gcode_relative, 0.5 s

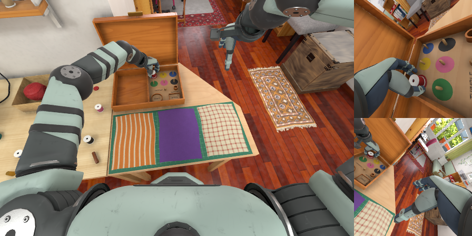R 488 -145 1067, 0 0 -100, 100 0 0, 81, tips 13 -10 103, 18 89 104, 3 90 105, -11 90 102. L 692 124 793, 0 0 -100, -86 50 0, 36, tips 12 -13 104, 20 -63 106, 5 -60 104, -8 -35 50. Base. Head 0 62. Camera 117 0 1364, 47 0 -88, 0 -100 0

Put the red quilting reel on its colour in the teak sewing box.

T2 G91 G1 X0.0 Y0.0 Z0.0 A0.0 B0.0 C0.0 S43.2
T2 M100 (thumb) -0.4 -1.1 -0.1
T2 M100 (middle) -0.8 -7.9 1.0
T2 M100 (ring) 0.1 1.5 4.7
